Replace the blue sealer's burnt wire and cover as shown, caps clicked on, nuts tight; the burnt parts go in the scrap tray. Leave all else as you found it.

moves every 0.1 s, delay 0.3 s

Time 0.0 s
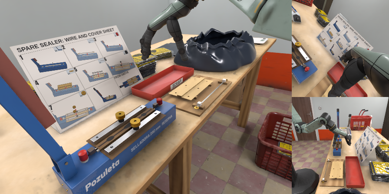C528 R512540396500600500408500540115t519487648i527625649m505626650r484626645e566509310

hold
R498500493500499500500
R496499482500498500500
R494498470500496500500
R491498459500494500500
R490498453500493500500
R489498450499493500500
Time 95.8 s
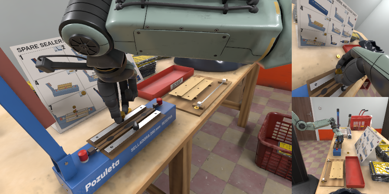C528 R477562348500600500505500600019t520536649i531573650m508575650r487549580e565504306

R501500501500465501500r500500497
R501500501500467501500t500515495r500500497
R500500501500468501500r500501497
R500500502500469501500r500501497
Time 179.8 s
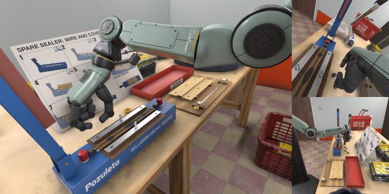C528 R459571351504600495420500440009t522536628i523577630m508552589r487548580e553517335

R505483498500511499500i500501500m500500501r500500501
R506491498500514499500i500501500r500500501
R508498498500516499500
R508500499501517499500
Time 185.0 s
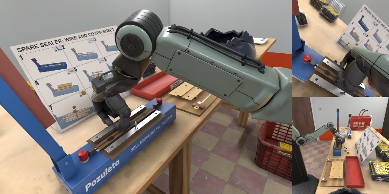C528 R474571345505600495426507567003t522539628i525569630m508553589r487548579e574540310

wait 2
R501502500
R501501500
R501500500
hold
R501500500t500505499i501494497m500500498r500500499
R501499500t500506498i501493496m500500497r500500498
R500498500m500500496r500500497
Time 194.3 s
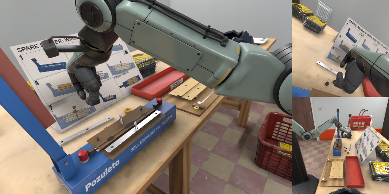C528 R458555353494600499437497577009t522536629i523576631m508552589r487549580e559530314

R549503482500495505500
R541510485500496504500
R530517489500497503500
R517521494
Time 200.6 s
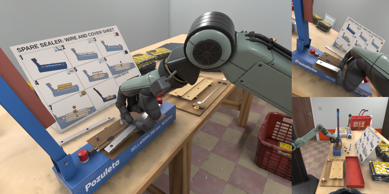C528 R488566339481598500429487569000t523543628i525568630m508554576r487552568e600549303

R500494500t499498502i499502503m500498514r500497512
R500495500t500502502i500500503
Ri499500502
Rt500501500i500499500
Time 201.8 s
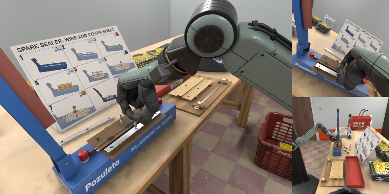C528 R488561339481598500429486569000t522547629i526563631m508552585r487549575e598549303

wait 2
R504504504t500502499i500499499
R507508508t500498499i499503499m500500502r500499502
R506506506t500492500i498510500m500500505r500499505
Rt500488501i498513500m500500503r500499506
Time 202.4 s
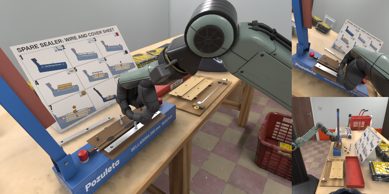C528 R488561339481598500429486569000t522547629i526563631m508552582r487550573e598549303

R500500500t500491500m500500503
Rm500500503
Ri500502500
hold
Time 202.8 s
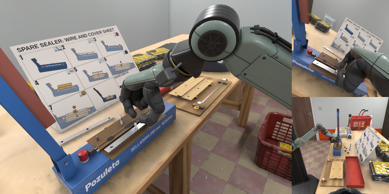C528 R490563341481598500429486569005t522538629i524574631m508552586r487549579e600550303

hold
R497506497i500499500
R494512494
R496513495
R498511497
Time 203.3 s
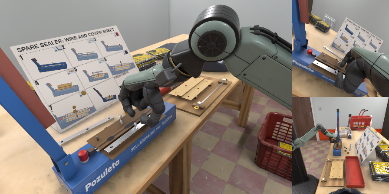C528 R490564341481598500429486569009t522536628i524577631m508552589r487549579e600550303

R499512499
R500511499
R500507500
hold
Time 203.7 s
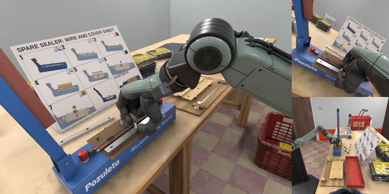C528 R488569339481598500429486569009t522536628i524576631m508552589r487549579e601550302

hold
Rt500503501i500497500
Rt500504501i500495501
hold
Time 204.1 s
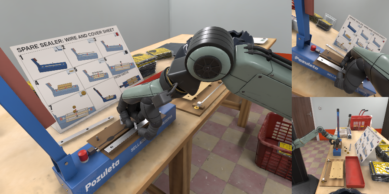C528 R488571339480598500429486569009t522536628i524576630m508552589r487549579e602550302

Rt500502500i500495500
Ri500501500
Rt500497500i500499500
Rt501500499i501497499m500500499r500500499
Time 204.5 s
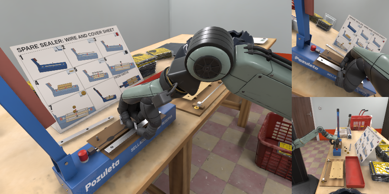C528 R488571339480598500429486569003t522540628i524571631m508552589r487549579e602550302

Rm500500497r500500497
Rt501502499i501496499
Ri500496499m500500497r500500497
Rt500502500
Rm500500498
Rt500503499i501495499r500501499
R501502499m500500498r500501498
Rt500504499i501494498
R501501499t500504498m500500498r500500498
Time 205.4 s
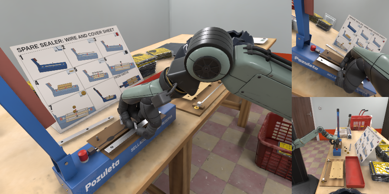C528 R488571339480598500429486569003t523540628i524570630m508552584r487549575e602550302

Rt500505498i501493497m500501498r500500498
R501500499m500501498
Rt501506497i502492496m500500498r500501498
R501499499t501507497m500500498
Ri502491496r500501498
R501498499i501490495m500500498
R500497499t501509496i501488494
R500496499t501510496m500501498r500500499
R501496499i502487493r500501498
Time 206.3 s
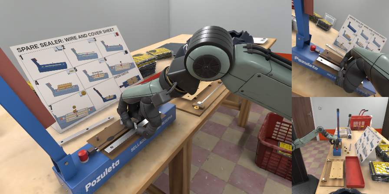C528 R488571339481598500429486569002t523540628i525570631m508553580r487551571e602550302

R501496499t501511495m500501498
R501496500i503487493
R501496500
R501496499
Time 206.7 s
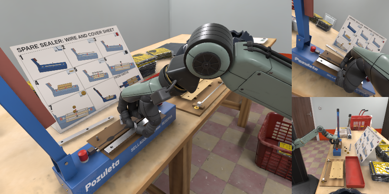C528 R488570339481598500429486569002t522541628i524570631m508554577r487551569e601550302

R501496499
R500496499
R500495499
R501495499
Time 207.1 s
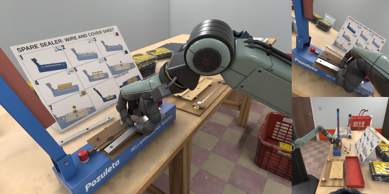C528 R488568339481598500429486569002t523541628i526570631m508554576r487552568e601550303

R500495499
R500496499
R500495499
R500495499
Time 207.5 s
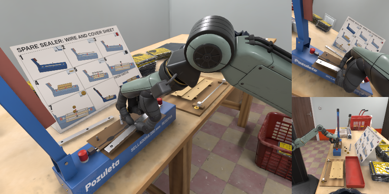C528 R488567339481598500429486569002t523541628i526570632m508554576r487552568e600550303

R500494499
R500493499500500501500
R501492499
R501491500
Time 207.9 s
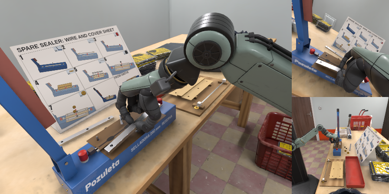C528 R488566339481598500429487569002t523541629i526570632m508554576r487552568e600550303

R501492500t501508497i501492496r500500499
R500494500i500494498
R499495500t499498503i498502504m499498514r500497512
R500496500t499501502i498501503
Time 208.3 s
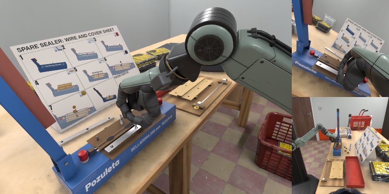C528 R488564339480598500429486569000t523547625i527561627m508554576r487552568e599549303

R500497500t500503502r500498510
Rm500501503
Rt501502499i501497499m500501499r500500499
R500500500m500500497r500500497
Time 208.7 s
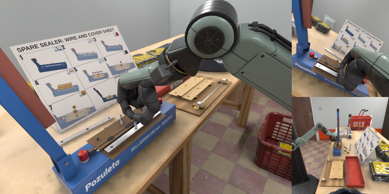C528 R488561339480598500429486569000t522546628i525563630m508552587r487549577e598549303

Rm500500496r500500496
Rm500500496r500500497
Ri500498499m500500497r500501497
Rm500500497
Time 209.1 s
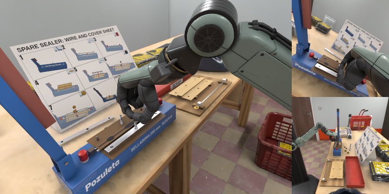C528 R488561339480598500429486569000t522547629i526562631m508552587r487549577e598549303

hold
Rr500500499
hold
Ri500499499
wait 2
R504505504t500501499i500499499
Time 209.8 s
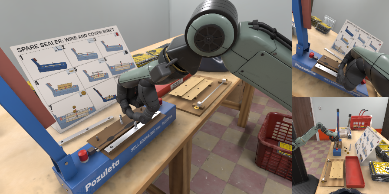C528 R488561339480598500429486569000t522547629i525562631m508552583r487549573e598549303

R508509508t500497500i500504500m500500502r500500502
R506507506t500492500i499511500m500499504r500499505
Rt500490500i498514500m500498505r500499506
R500500500t500492500m500499504
Rm500501503
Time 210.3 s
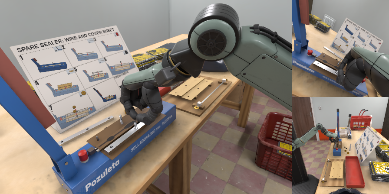C528 R490563341481598500429486569000t522546628i525565630m508552584r487549574e600550303

hold
hold
hold
hold
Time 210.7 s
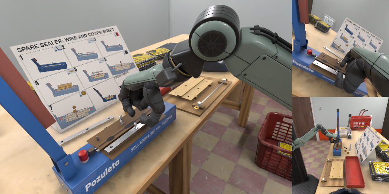C528 R490564341480598500429486569009t522536628i523577630m508552589r487548579e600550303

R497506497
R494512494500499500500
R495513495
R497512497
R500512498
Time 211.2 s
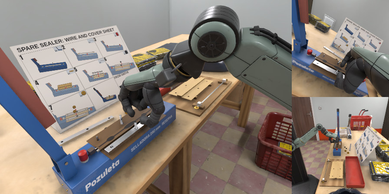C528 R489564341480598500429486569010t522536628i523577630m508552589r487548579e600550303

R500511499
R500507500
hold
Rt500501500i500499500
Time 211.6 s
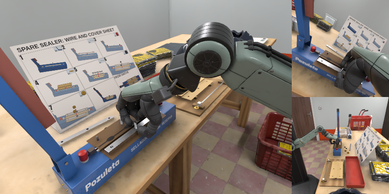C528 R488570339481598500429486569010t522536628i523577630m508552589r487548579e602550302

Rt501504499i501496499m500500497r500500497
Rt501507498i501493498m500500496r500500496
Rt501510497i502490496m500500496
Rt501509497i501492497m500500496r500500497
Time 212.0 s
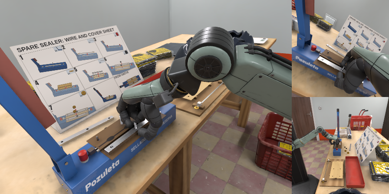C528 R488571339480598500429486569009t522536628i523577630m508552589r487548579e602550302

Rm500500496r500500497
Ri501492497m500500496r500500497
Rt501508497i502491497m500500496r500501497
Rt501509497m500500496r500501497
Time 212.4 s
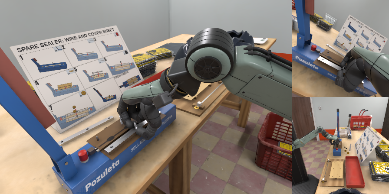C528 R488572339480598500429486569002t523542627i524573629m508552584r487548575e602550302

Ri502490496m500500497r500501497
Rm500501497r500501497
R500501500
hold
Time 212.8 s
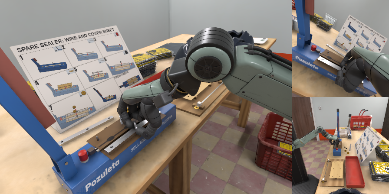C528 R488571339480598500429486569001t523542627i525573629m508552579r487549571e602550302

Rt500510496m500501499r500502499
R500500500
hold
R500499500
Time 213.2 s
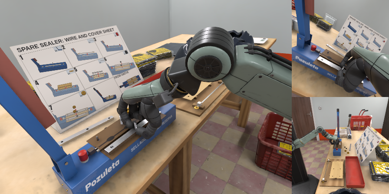C528 R488571339480598500429486569002t523542628i525573630m508553576r487550568e602550302

hold
R500498500t501508496i501491496
R500497500t500504498i500495498
R500496500t500503498i500496499
